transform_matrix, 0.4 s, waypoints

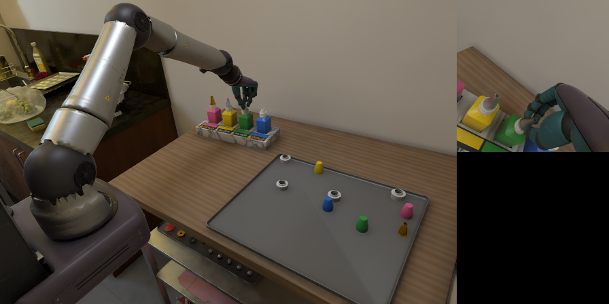R 775 129 135, 7 -1 -100, 100 5 7, 7, tips 14 36 124, 24 59 125, 6 58 125, -10 43 56, -22 42 50. Base. Camera -98 -552 627, 63 57 -53, 62 -78 -11
matrix: -0.048 0.997 0.068 0.775 0.999 0.048 -0.007 0.129 -0.010 0.067 -0.998 0.135; gripper: 0.007; thumb: 0.014 0.036 0.124; index: 0.024 0.059 0.125; middle: 0.006 0.058 0.125; ring: -0.010 0.043 0.056; little: -0.022 0.042 0.050
base: 0.000 0.000 0.000

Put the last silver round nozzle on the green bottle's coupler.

matrix: -0.039 0.997 0.059 0.773 0.999 0.040 -0.004 0.124 -0.007 0.059 -0.998 0.151; gripper: 0.016; thumb: 0.014 0.030 0.124; index: 0.024 0.064 0.125; middle: 0.006 0.064 0.125; little: -0.021 0.040 0.052
